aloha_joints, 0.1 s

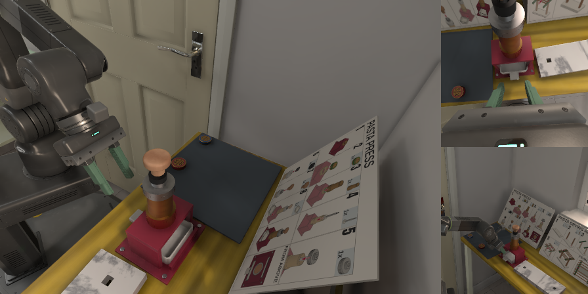R joints 67 7 106 0 37 -1, 164 -421 123, 20 -47 -86, -92 -40 0, 44. Torso joints 266. Base. Camera 88 -800 515, 53 57 -63, 79 -61 11
[1.178, 0.120, 1.842, 0.004, 0.646, -0.017, 0.40, 0.266, 0.000, 0.000, 0.000]

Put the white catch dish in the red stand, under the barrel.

[1.177, 0.010, 1.878, -0.005, 0.623, -0.002, 0.40, 0.266, 0.000, 0.000, 0.000]
